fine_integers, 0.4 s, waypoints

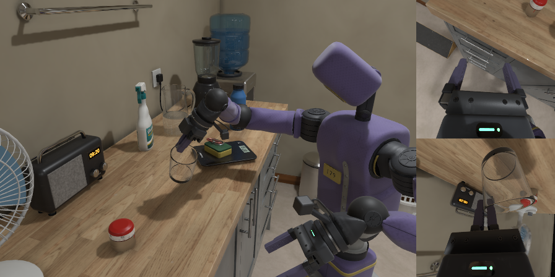R 468 -254 1077, 51 -30 -81, 4 95 -32, 6. L 449 198 1035, 79 -30 -54, -36 -93 0, 68. Camera 743 546 1475, -38 -83 -40, -91 42 -1
46842,-25394,107723,-623,25650,-4402,551,44942,19821,103512,25682,-4768,14037,6800

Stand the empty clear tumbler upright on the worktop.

50948,-18924,105146,891,25849,-2185,0,44939,19867,103495,25562,-4950,13972,6800
